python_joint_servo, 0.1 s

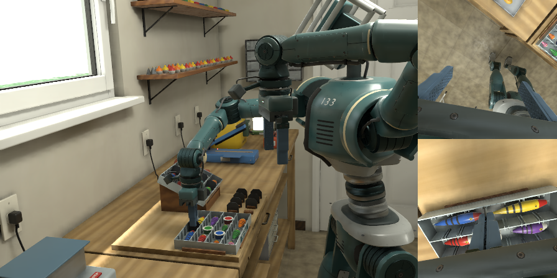R joints 86 29 -108 88 -92 70 -98, 485 -123 57, 0 1 -100, -36 -93 -1, 1. L joints -6 127 31 123 -47 87 -136, 314 274 376, 0 0 -100, 0 -100 0, 110. Torso joints 498. Base. Camera 517 1134 603, -7 -97 -22, -100 8 -5
right.servo_j([1.504, 0.498, -1.886, 1.538, -1.614, 1.217, -1.719])
right.gripper.move(0.001)
left.servo_j([-0.098, 2.217, 0.535, 2.139, -0.825, 1.518, -2.380])
left.gripper.move(0.110)
torso.move(0.498)
base.move(0.000, 0.000, 0.000)

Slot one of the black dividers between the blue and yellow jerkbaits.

right.servo_j([1.503, 0.497, -1.887, 1.537, -1.615, 1.216, -1.719])
right.gripper.move(0.012)
left.servo_j([-0.099, 2.217, 0.535, 2.139, -0.825, 1.518, -2.381])
